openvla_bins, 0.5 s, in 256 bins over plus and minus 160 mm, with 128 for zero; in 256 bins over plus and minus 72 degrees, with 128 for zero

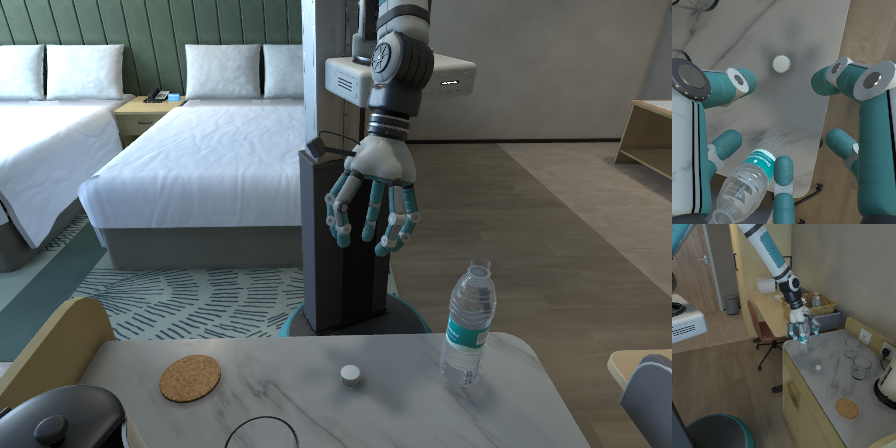R 45 20 644, -19 97 17, 70 1 71, 74, tips 0 -45 147, 43 -14 147, 26 36 147, -27 36 147, -43 -14 147. Camera 1362, 0 -87 -48

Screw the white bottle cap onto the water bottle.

117 157 128 124 158 122 119 128 128 128 128 128 128 128 128 128 128 128 128 128 128 128
